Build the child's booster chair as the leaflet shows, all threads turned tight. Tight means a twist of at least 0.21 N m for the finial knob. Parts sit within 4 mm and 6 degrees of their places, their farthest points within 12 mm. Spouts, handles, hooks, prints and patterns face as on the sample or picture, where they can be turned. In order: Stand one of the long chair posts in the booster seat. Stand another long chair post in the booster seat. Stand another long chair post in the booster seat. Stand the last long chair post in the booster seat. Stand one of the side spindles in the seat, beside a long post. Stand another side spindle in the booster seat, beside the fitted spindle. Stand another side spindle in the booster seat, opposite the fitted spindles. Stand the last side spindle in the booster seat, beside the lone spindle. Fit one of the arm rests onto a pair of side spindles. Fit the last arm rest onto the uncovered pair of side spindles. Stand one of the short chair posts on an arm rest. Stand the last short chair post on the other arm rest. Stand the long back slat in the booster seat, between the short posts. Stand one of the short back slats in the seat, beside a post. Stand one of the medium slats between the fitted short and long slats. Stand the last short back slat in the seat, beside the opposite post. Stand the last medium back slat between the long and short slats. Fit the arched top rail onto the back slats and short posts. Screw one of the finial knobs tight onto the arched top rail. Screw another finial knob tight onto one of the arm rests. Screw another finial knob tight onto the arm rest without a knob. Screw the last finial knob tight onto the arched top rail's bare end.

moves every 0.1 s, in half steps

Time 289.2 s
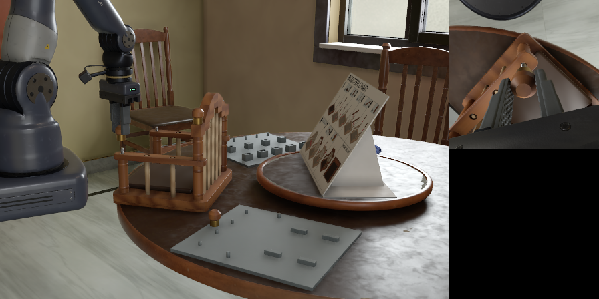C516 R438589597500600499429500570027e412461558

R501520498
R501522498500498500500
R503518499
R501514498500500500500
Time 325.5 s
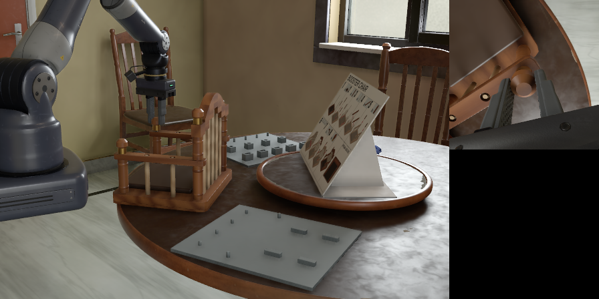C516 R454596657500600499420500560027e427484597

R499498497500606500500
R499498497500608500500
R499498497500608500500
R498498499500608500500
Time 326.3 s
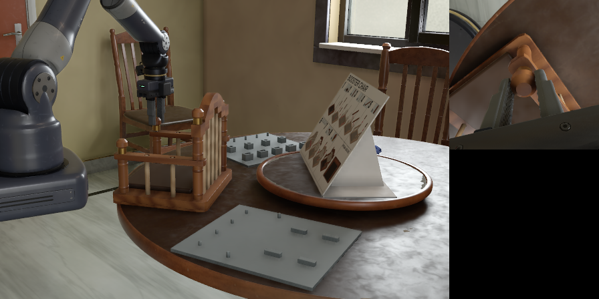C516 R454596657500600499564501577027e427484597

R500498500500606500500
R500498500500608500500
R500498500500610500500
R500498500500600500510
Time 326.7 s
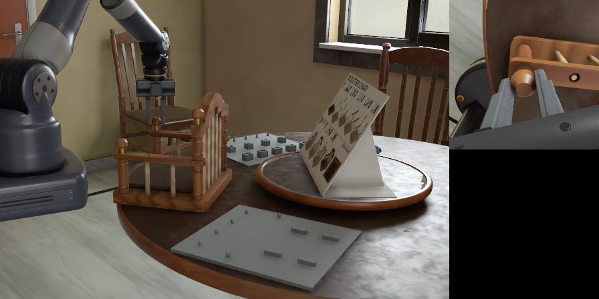C516 R453596656500600499600500507027e427484597

R500498500500562500508
hold
R501498498500504500500
hold
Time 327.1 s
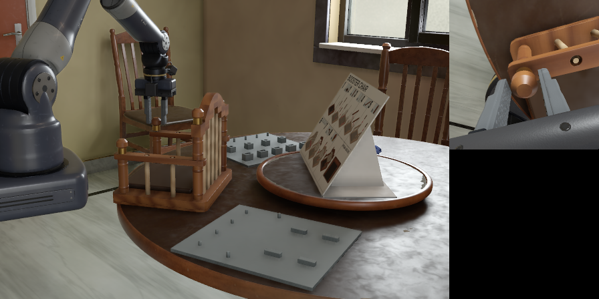C516 R453596657500600499598500479035e427484597

hold
hold
R498498499500452500500
R498498499500406500500
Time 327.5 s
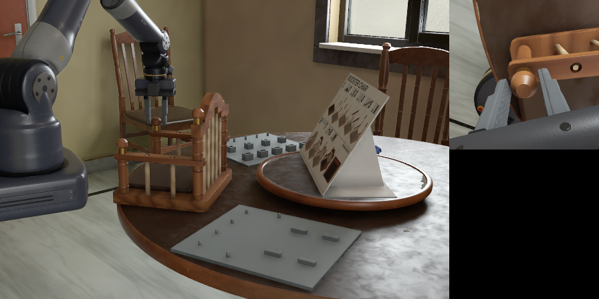C516 R453596657500600499600500503035e427484597

R499498497500392500500
R499498497502390501500
R499498497502388501500
R501498498500388500500
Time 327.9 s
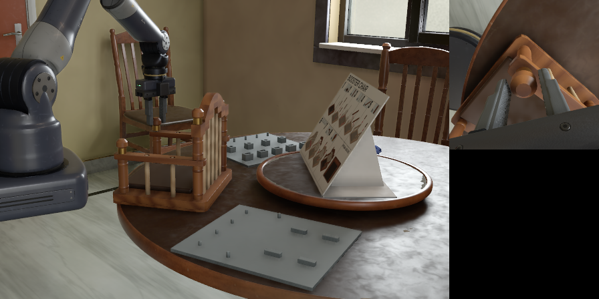C516 R453596657500600499565501576035e427484597

R501498498500390500500
R499500497500388500500
R499500497500390500500
R499498497500388500500
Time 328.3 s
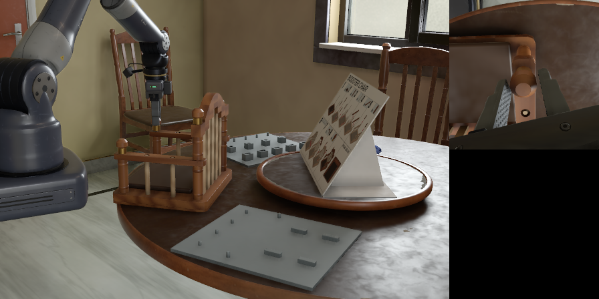C516 R454596657500600499488501599035e427484597

R499498497500390500500
R499498497500388500500
R499498497500390500500
R499498497500388500500
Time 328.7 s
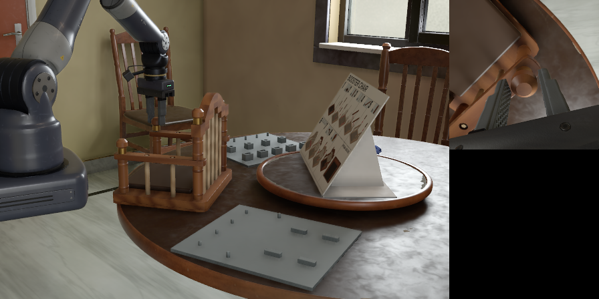C516 R453596657500600499418501558035e427484597

R501498498500388500500
R500498500500390500500
R499498497500390500500
R499498497500390500500
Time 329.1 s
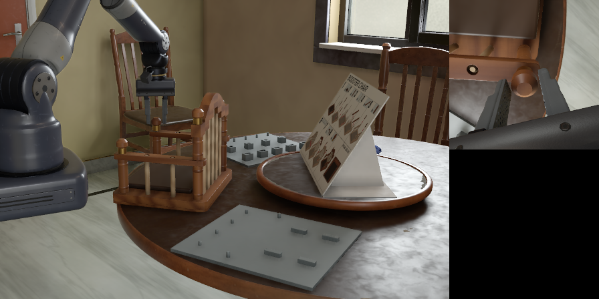C516 R454596657500600499402500478035e427484597

R499498497500388500500
R499500497500388500500
R499500497500388500500
R501498498500388500500
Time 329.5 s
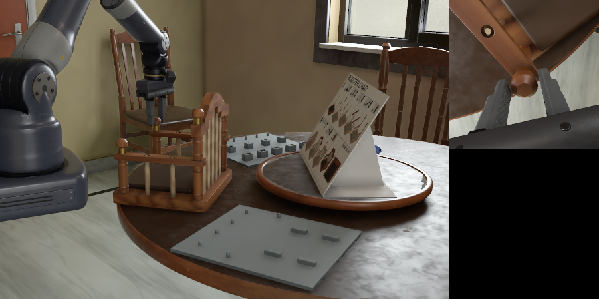C516 R454596657500600499451499413035e427484597

R501498498500390500500
R499498497500388500500
R498498499500390500500
R498498499500390500500
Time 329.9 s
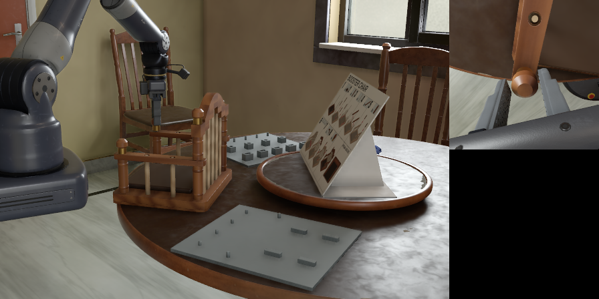C516 R453596657500600499532499405035e427484597

R499498497500390500500
R499498497500398500500
R499498497500436500500
R501498498502476501500
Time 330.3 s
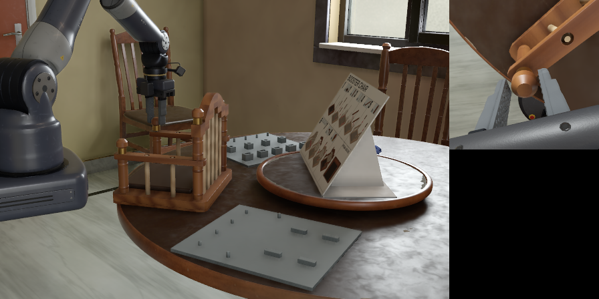C516 R453596657500600499580499440035e427484597

hold
R499498497500500500465
hold
hold
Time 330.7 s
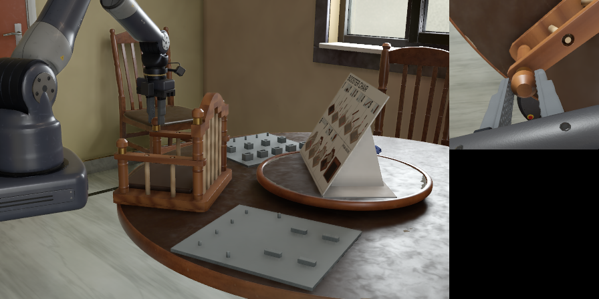C516 R453596657500600499580500440027e427484597

hold
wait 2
R499500497500548500500
R499500497500594500500
R499500497500610500500
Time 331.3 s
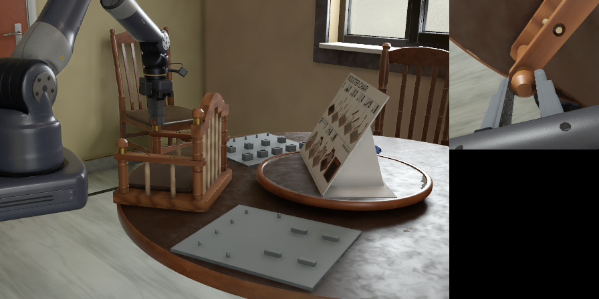C516 R454596657500600499555499417027e427484597

R499500497500610500500
R498500499500610500500
R498500499500612500500
R500500500500612500500
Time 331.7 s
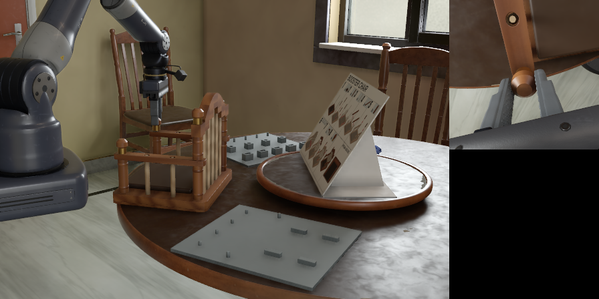C516 R454596657500600499476499403027e427484597

R500500500500612500500
R500500500500610500500
R500500500500612500500
R500500500500612500500
